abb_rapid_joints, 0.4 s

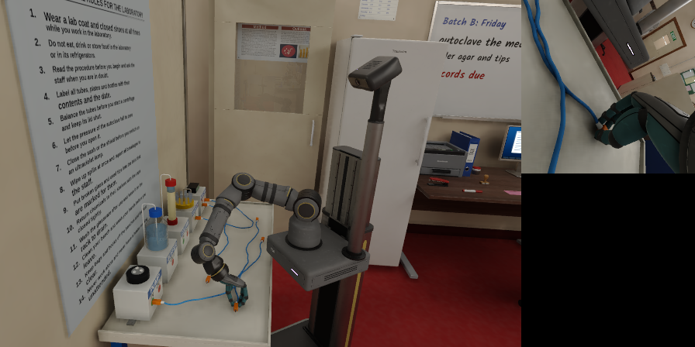R joints -138 -75 -118 94 -31 73 -132, 399 97 14, 4 21 -98, -90 43 5, 8, tips 13 26 105, 20 46 106, 5 48 106. Torso joints 517. Base. Camera 804 912 813, -47 -82 -34, -87 48 5
MoveAbsJ [-137.9,-74.8,-117.9,94.1,-31.2,73.0,-131.6], vmax, fine, tool0;
g_MoveTo 8.2;
Set_thumb [12.7,26.0,104.6];
Set_index [20.1,45.7,105.8];
Set_middle [5.4,47.9,105.5];
Set_torso [517.2];
Set_base [0.0,0.0,0.0];

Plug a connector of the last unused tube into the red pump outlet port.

MoveAbsJ [-131.1,-70.0,-115.3,99.5,-27.4,65.1,-122.2], vmax, fine, tool0;
g_MoveTo 0.0;
Set_thumb [13.9,41.2,100.2];
Set_index [18.2,38.8,103.2];
Set_middle [4.5,39.9,102.4];
Set_base [0.1,-0.1,0.0];
